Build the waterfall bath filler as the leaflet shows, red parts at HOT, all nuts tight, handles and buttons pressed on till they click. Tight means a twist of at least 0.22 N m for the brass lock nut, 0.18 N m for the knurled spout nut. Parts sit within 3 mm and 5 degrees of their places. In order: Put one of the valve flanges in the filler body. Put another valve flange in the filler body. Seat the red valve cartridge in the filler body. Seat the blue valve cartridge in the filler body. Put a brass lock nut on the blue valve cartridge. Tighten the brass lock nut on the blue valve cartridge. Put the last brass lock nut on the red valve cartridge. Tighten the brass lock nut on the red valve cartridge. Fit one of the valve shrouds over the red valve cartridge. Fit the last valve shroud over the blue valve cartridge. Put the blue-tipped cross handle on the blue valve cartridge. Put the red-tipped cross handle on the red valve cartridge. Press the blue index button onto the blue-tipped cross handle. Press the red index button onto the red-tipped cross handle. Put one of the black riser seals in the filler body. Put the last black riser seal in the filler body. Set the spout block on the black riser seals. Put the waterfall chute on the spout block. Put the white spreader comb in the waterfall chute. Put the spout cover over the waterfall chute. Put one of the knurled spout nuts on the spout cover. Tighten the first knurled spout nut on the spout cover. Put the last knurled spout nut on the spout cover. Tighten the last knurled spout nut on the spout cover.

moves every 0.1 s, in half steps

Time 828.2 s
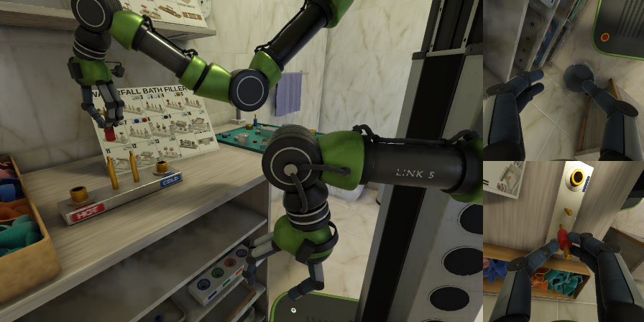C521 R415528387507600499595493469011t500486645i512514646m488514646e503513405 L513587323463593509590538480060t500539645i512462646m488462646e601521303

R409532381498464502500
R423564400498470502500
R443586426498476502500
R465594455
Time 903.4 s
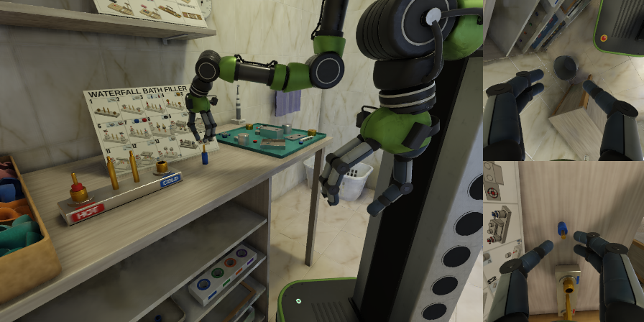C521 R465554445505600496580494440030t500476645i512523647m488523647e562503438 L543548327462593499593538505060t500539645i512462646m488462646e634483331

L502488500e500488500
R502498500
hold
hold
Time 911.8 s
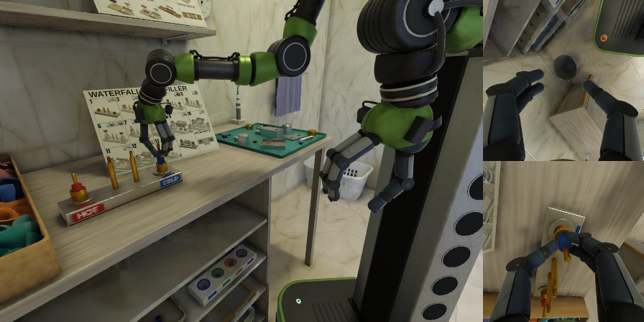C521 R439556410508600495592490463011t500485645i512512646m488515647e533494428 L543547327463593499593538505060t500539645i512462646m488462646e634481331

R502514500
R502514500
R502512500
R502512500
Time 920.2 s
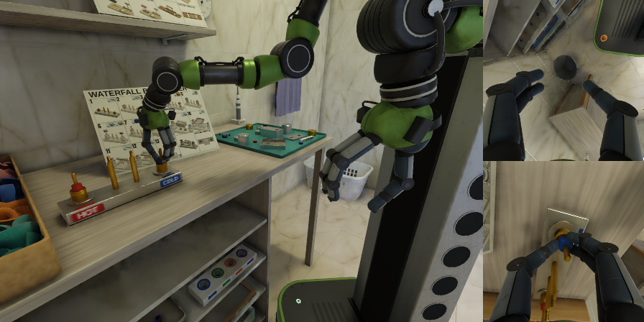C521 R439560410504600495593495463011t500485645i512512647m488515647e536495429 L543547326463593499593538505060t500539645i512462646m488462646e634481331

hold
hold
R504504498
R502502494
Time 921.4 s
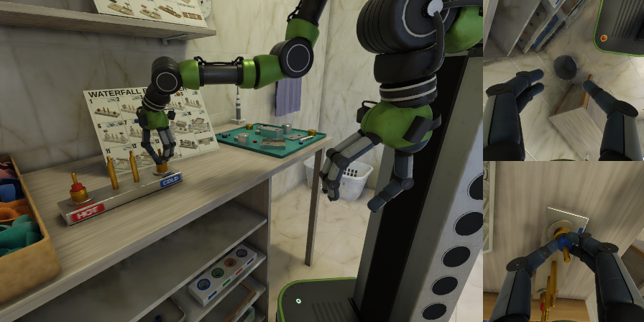C521 R439560409504600496593495463011t500485645i512512647m488514647e536495429 L543547327463593498593538504060t500539645i512462646m488462646e634481331

R502504500
hold
R502506498
R500504496
R496502496
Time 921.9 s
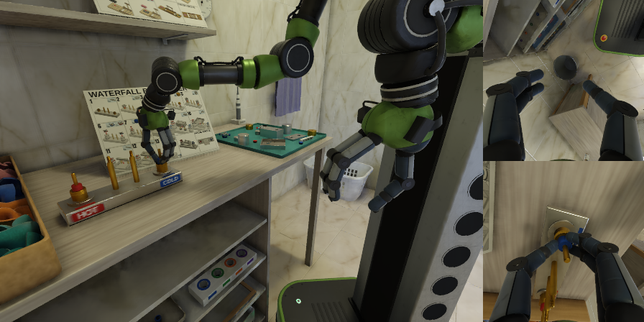C521 R439560409504600496593495463011t500485645i512512646m488514647e535494429 L543547327462593499593538505060t500539645i512462646m488462646e634481331

R494502496
R494500496
R496498498
R500500500
hold
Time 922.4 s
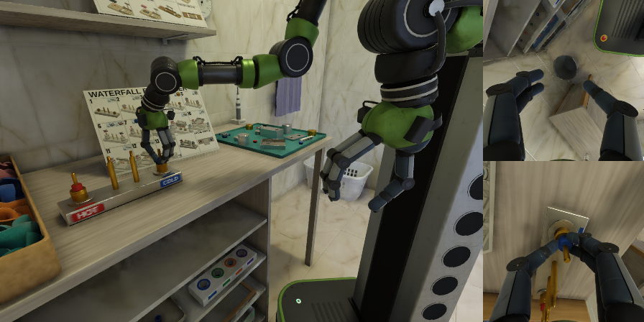C521 R439560409505600496593494463011t500485645i512513646m488514647e535494428 L543547327462593499593538504060t500539645i512462646m488462646e634481331

R500502500
R500504500
hold
R498502500
R494502502m500490495
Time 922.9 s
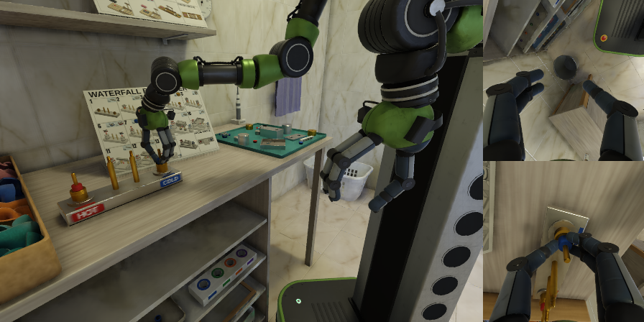C521 R439560409504600496593494463011t500485645i512513646m488514647e535494429 L543547326462593499593538505060t500539645i512462646m488462646e634481331

R492500501
R492498503
R498498502
R502500500
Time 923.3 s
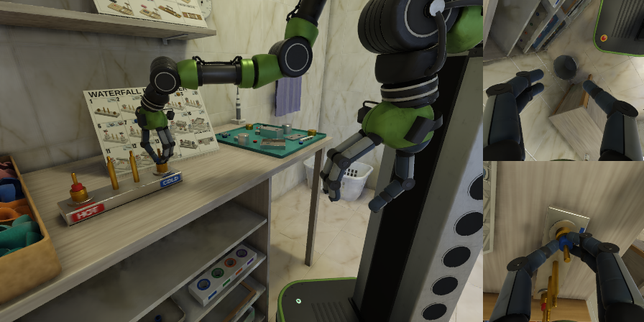C521 R438560410505600495593494463011t500486645i512513647m488515646e535494429 L543547326462593499593538505060t500539645i512462646m488462646e634481331

R502502500
R502504500
hold
R500506500
R498504502
R498502506
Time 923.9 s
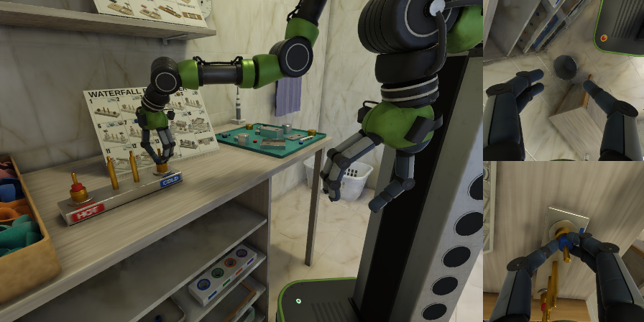C521 R438560410504600495593494463011t500486645i512513646m488515646e535494429 L543547326462593499593538505060t500539645i512462646m488462646e634481331

hold
R500500506
R500498504
R500500502
R500502500
R500504500
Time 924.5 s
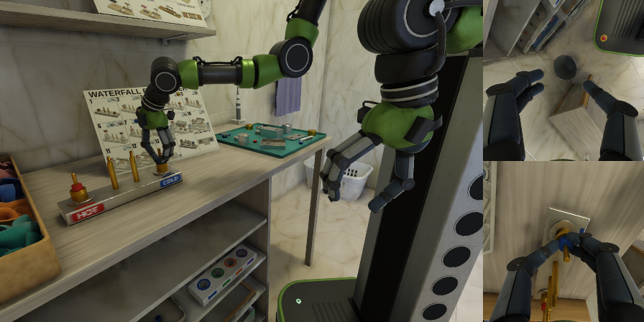C521 R438560410504600495593494463011t500486645i512513646m488515646e535494429 L543547326462593499593538505060t500539645i512462646m488462646e634481331

R500506500
hold
R502504504
R502502506
hold
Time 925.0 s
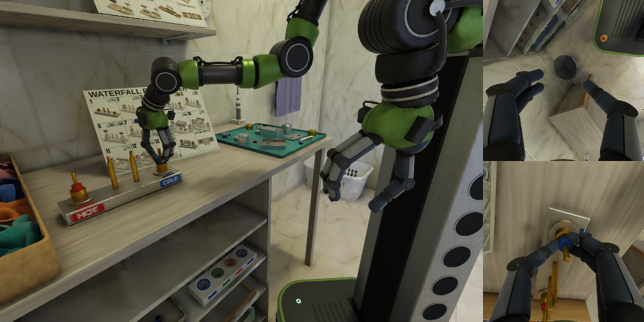C521 R438560410504600495593494463011t500486645i512513646m488515646e535494429 L543547326462593499593538505060t500539645i512462646m488462646e634481331

R504500504
hold
hold
R502502502
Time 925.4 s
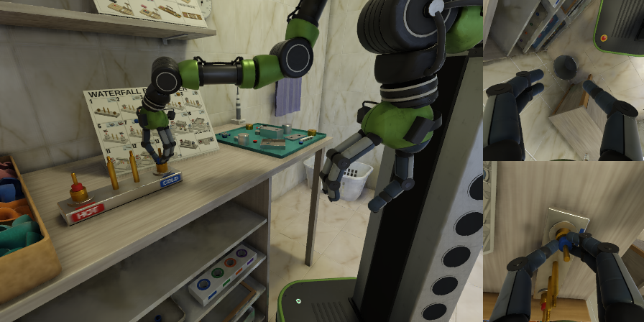C521 R439560410504600495593494463011t500486645i512513646m488515646e536495429 L543547326462593499593538505060t500539645i512462646m488462646e634481331

R502504502
R502506500
hold
R504504502
R508502503
R508502501
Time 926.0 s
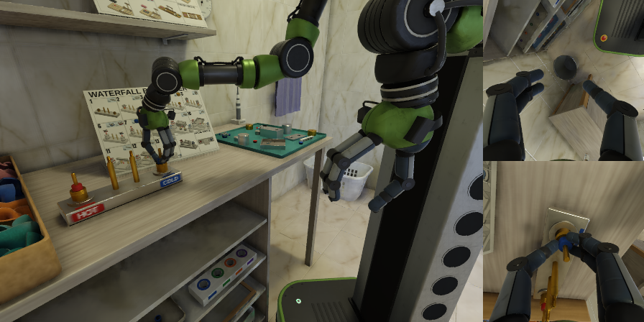C521 R439560410504600495593495463011t500485645i512512646m488515646e536495429 L543547326462593499593538505060t500539645i512462646m488462646e634481331

R506500500
R506498498
R508500499
R508498497t500510496m500490497
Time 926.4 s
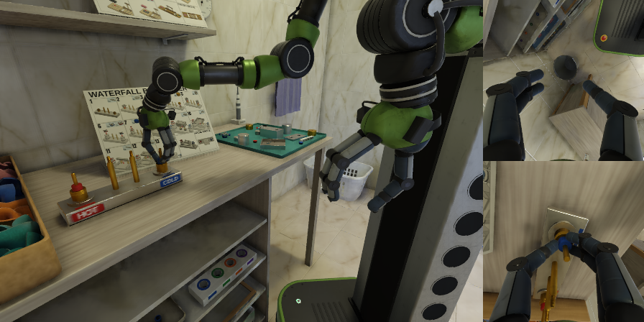C521 R439560410504600495593495463011t500485645i512512647m488514646e536495429 L543547327463593499593537505060t500539645i512462646m488462646e634481331

hold
R502500498
R502504500
R502506500
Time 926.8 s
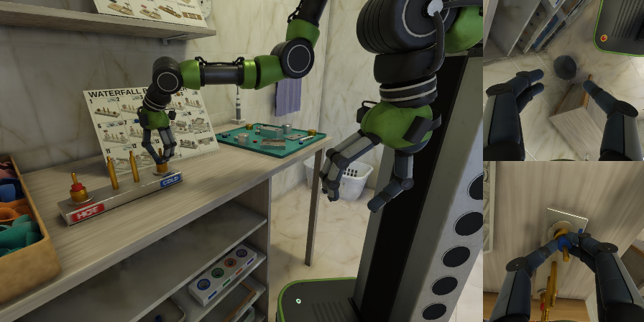C521 R439560410504600495593495463011t500484645i512512647m488514646e536495429 L543547327462593499593538505060t500539645i512462646m488462646e634481331

R502508500
hold
R502508498
R502504494
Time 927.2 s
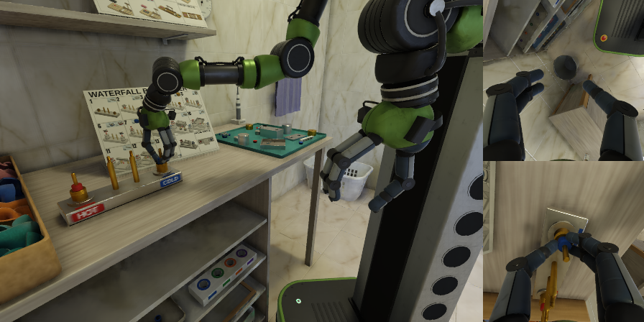C521 R439560410504600495593495463011t500485645i512512646m488514646e536495429 L543547326462593499593538505060t500539645i512462646m488462646e634481331

hold
R503502492
R502500494
R502500498
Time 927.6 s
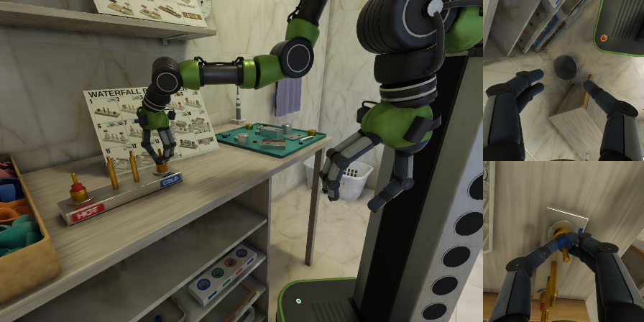C521 R439560409504600496593495463011t500484645i512512646m488514646e536495429 L543547327463593498593538504060t500539645i512462646m488462646e634481331

R502502500
R502504500
hold
R502506498
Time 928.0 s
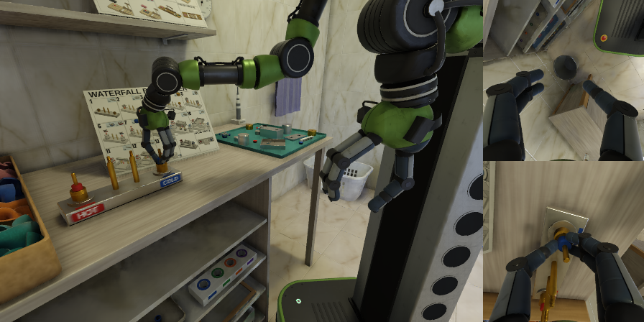C521 R439560409504600496593495463011t500485645i512512646m488514646e536495429 L543547326462593499593538505060t500539645i512462646m488462646e634481331

R500504496
R498502494
R499502492
R497500492
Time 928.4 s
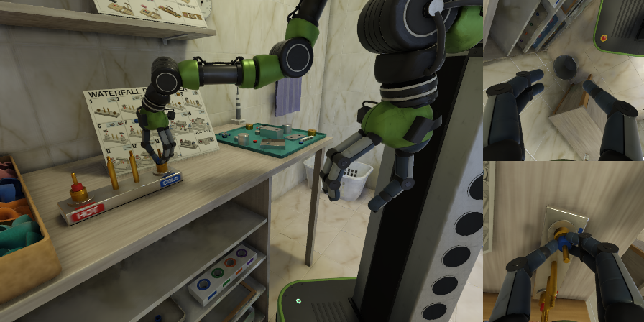C521 R439560409504600496593494463011t500485645i512512646m488514646e535494428 L543547327462593498593538504060t500539645i512462646m488462646e634481331

R498498496
R500500500
R500502500
R500504500
hold
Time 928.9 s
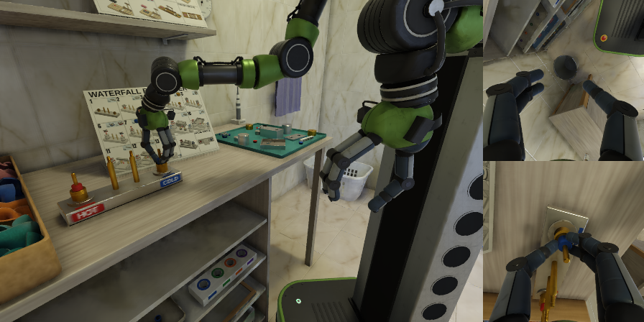C521 R439560409504600496593494463011t500485645i512512646m488514646e535494429 L543547326462593499593538505060t500539645i512462646m488462646e634481331

R500504498
R496502498
R494502496
R492500495
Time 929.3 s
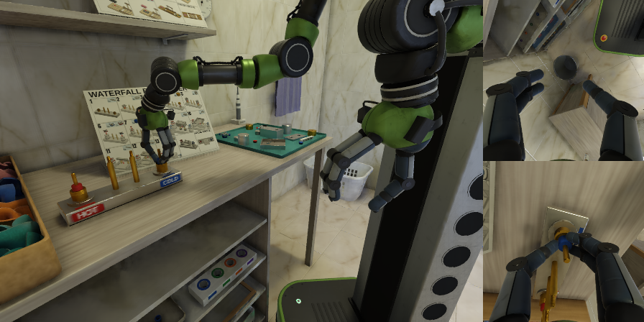C521 R439560409505600496593494463011t500485645i512513646m488514646e535494428 L543547327462593499593538505060t500539645i512462646m488462646e634481331

R492498495
R498500500
R500500500
R500502500
R500504500
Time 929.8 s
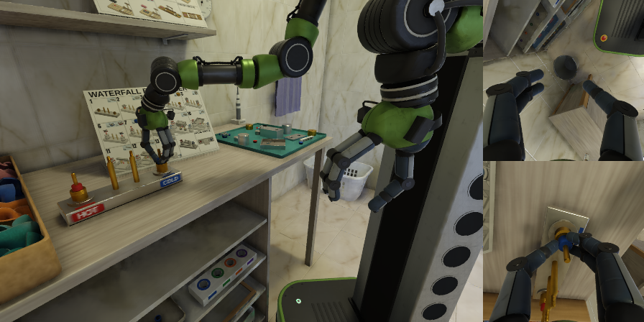C521 R439560409505600496593494463011t500485645i512513646m488514646e535494428 L543547327462593499593538505060t500539645i512462646m488462646e634481331

hold
R498502500
R494500500
R492502499
R490500501
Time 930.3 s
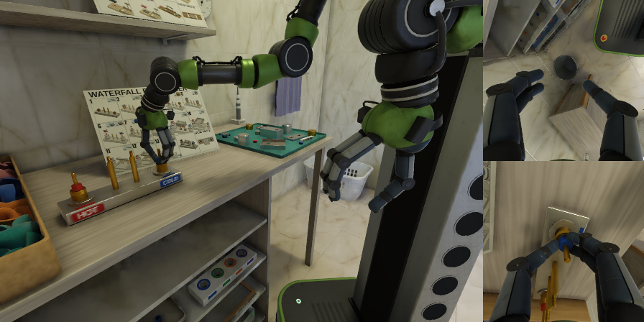C521 R438560409505600496593494463011t500486645i512513646m488515646e535494428 L543547327462593499593538505060t500539645i512462646m488462646e634481331

R496498502
R500500500
R502502500
hold
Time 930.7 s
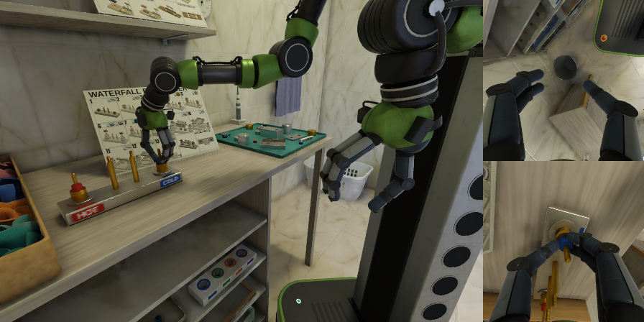C521 R438560410505600495593494463011t500486645i512513646m488515646e535494429 L543547326462593499593538505060t500539645i512462646m488462646e634481331

R502504500
R500504500
R498502502
R496500504
R494500506
R496498506
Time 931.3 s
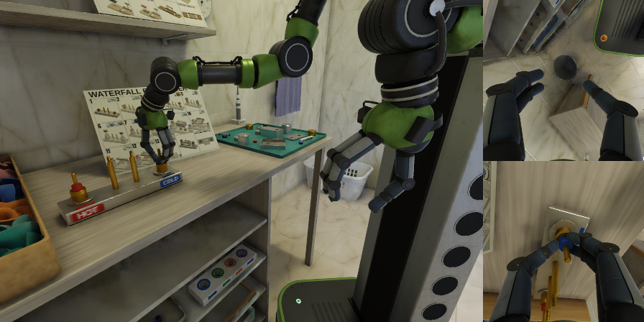C521 R438560410505600495593494463011t500486645i512514647m488515646e535494429 L543547326462593499593538505060t500539645i512462646m488462646e634481331

R496498506
hold
hold
R500500502500500500500
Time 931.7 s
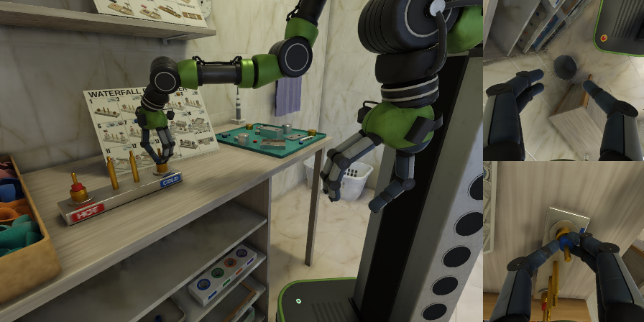C521 R438560410505600495593494463011t500487645i512514647m488516647e535494429 L543547326462593499593538505060t500539645i512462646m488462646e634481331

hold
hold
hold
Rt500505498i500496499m500492497
R498498504500500502500t500501500i500499500m500498500
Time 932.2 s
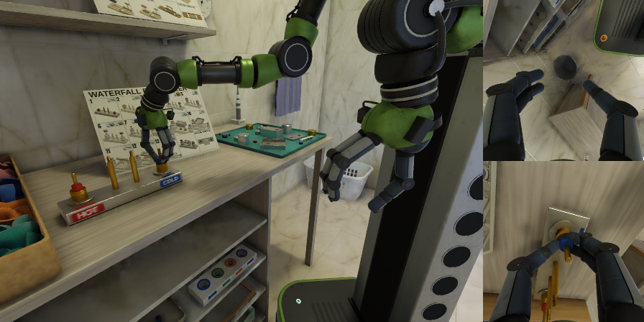C521 R438560410505600495593493463011t500486645i512514647m488516647e534494429 L543547326462593499593538505060t500539645i512462646m488462646e634481331

R498498506t500499500i500501500m500501500
Rt500498500i500503500m500502500
Rt500497500i500504500m500503500
Rt500494500i500506500m500504500
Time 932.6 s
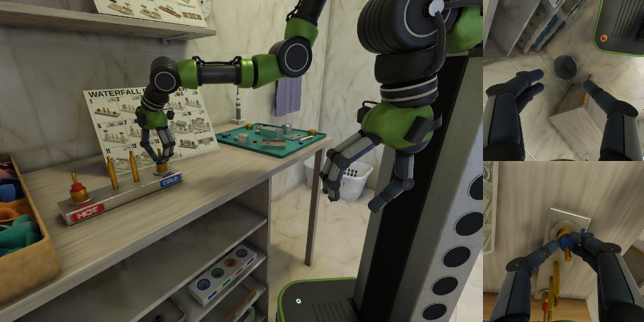C521 R438560410505600495593494463017t500484645i512516647m488519647e535494429 L543547326462593499593538505060t500539645i512462646m488462646e634481331

Rt500486500i500516499m500513499
Rt500484501i500520499m500518499
R500498500i500514499m500513499
Rt500493500i500505500m500504500
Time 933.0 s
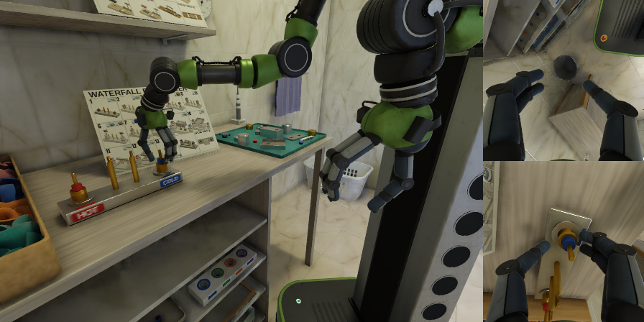C521 R438560411504600495593494463048t500469646i512534646m488535647e534494429 L543547327463593499593538505060t500539645i512462646m488462646e634481331

Ri500499500
hold
hold
R502496500m500499500
R504490502500502502500
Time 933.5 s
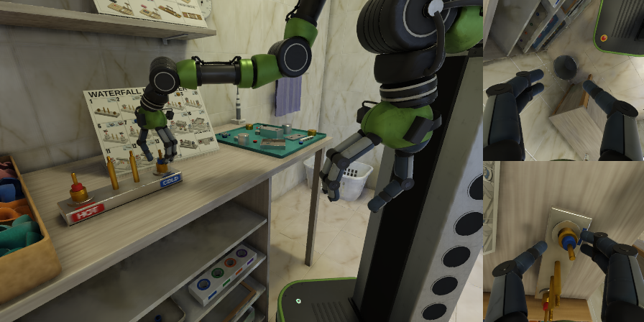C521 R437560410504600495593494463051t500466645i512533646m488534647e534494429 L543547327463593499593538505060t500539645i512462646m488462646e634481331

R508470507500504502500
R518456521500514500500
R542456553500534500500
R566468587500554500500
